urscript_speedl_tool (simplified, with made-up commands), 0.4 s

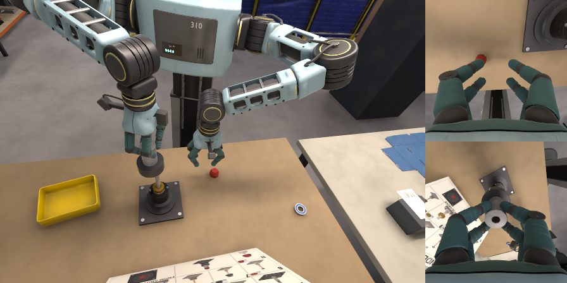R -111 401 339, 1 100 0, 20 0 98, 11, tips 19 -14 129, 19 14 129, -19 13 129, -19 -14 129. L 36 559 442, 0 100 0, -99 0 -14, 39, tips 19 28 131, 19 -27 131, -19 -27 131, -19 27 131. Base. Camera 1544, 8 73 68, 99 -11 0

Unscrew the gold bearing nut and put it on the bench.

right: speedl(in_tool([0.096, -0.104, 0.092, 0.00, 0.00, 0.00]), a=5)
right: rq_move(255)
right: set_thumb([0.000, 0.000, 0.000])
right: set_index([0.000, 0.000, 0.000])
right: set_middle([0.000, 0.000, 0.000])
right: set_ring([0.000, 0.000, 0.000])
left: speedl(in_tool([0.068, 0.089, -0.102, 0.00, 0.01, 1.87]), a=5)
left: rq_move(166)
left: set_thumb([0.000, 0.000, 0.000])
left: set_index([0.000, 0.000, 0.000])
left: set_middle([0.000, 0.000, 0.000])
left: set_ring([0.000, 0.000, 0.000])
set_base([0.000, 0.000, 0.000])
